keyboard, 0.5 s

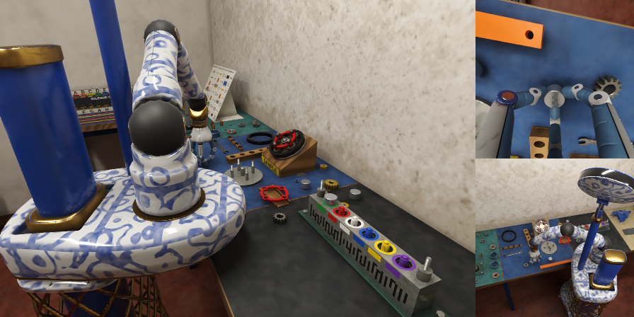R -161 485 1065, 0 100 -1, -1 1 100, 26, tips 0 -22 144, 18 10 144, -17 10 144. Base. Camera 509, -2 41 91, 100 4 0

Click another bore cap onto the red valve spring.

> d9 r37 s9 x15 index 1 0 1
